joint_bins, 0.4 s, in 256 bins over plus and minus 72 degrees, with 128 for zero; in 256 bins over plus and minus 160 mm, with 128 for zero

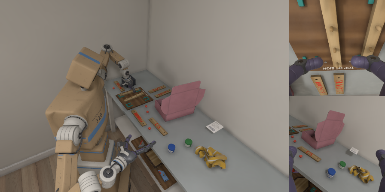R joints 8 54 36 129 -61 27 152, 370 -261 346, 51 86 -7, 83 -46 33, 126, tips 0 -74 146, 0 74 147. L joints 19 108 -28 141 -67 -14 80, 249 496 96, 25 18 -95, -58 81 0, 40, tips 0 29 130, 0 -28 131. Torso joints 459. Base. Camera 392 -795 1030, -2 79 -61, 100 4 3

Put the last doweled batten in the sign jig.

128 128 128 128 128 128 128 255 128 128 128 128 128 128 114 106 133 117 121 110 128 80 128 128 128 128 128 128 128 128 128 128
